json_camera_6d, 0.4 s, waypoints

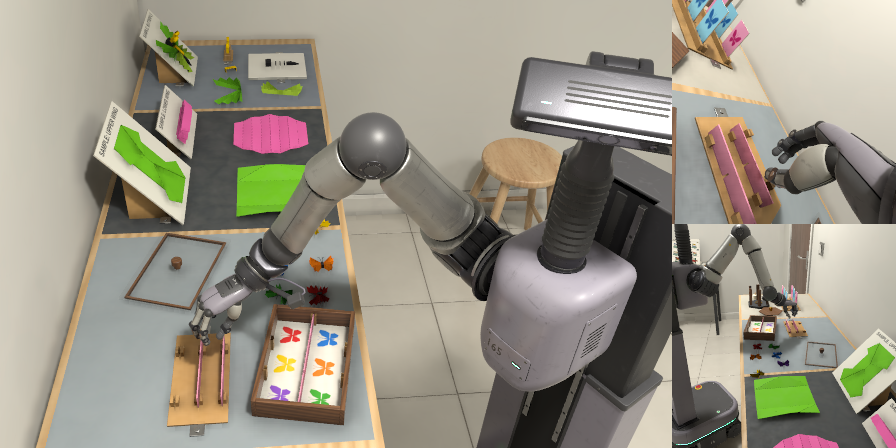R -211 191 1186, -28 81 52, -83 8 -56, 15, tips 12 26 105, 20 53 105, 5 53 106, -8 34 55. Base. Camera 982, 3 -78 -62
{"arm": {"position": [-0.211, 0.191, 1.186], "rotation": [0.492, 0.582, -0.647, -0.825, 0.075, -0.560], "gripper": 0.015, "thumb": [0.012, 0.026, 0.105], "index": [0.020, 0.053, 0.105], "middle": [0.005, 0.053, 0.106], "ring": [-0.008, 0.034, 0.055]}, "base": [0.000, 0.000, 0.000]}

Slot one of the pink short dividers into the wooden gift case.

{"arm": {"position": [-0.233, 0.194, 1.186], "rotation": [0.177, 0.617, -0.767, -0.946, -0.109, -0.306], "gripper": 0.015, "thumb": [0.012, 0.025, 0.105], "index": [0.020, 0.053, 0.105], "middle": [0.006, 0.054, 0.105], "ring": [-0.008, 0.034, 0.056]}, "base": [0.000, 0.000, 0.000]}
